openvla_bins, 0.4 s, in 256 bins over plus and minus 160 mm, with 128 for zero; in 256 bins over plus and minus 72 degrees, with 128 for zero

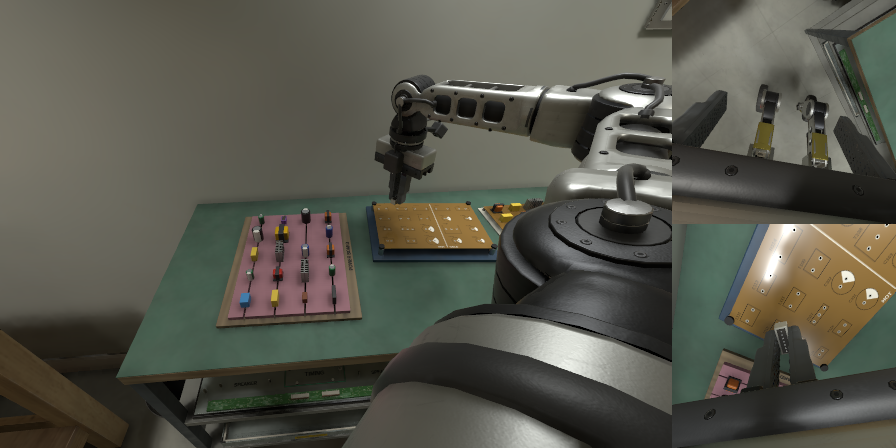R 135 -62 642, 0 77 64, 69 46 -55, 11. L -339 163 201, 0 77 64, 64 -49 59, 110. Base. Head -50 40. Camera 1276, 0 -77 -64

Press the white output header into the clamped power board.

211 116 142 128 162 156 0 128 128 128 128 128 128 255 128 128 128 128 128
